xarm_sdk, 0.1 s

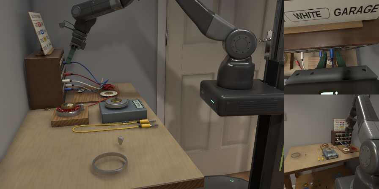R 791 -226 169, 44 8 -89, 17 -99 0, 30. Base. Camera 529 975 363, -7 -95 -30, -100 8 -1
arm.set_servo_cartesian([790.8, -225.6, 169.2, -179.7, -26.6, 9.4])
arm.set_gripper_position(229)
base.move(0.0, 0.0, 0.0)

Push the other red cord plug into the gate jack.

arm.set_servo_cartesian([772.5, -219.0, 195.2, -179.7, -26.6, 10.9])
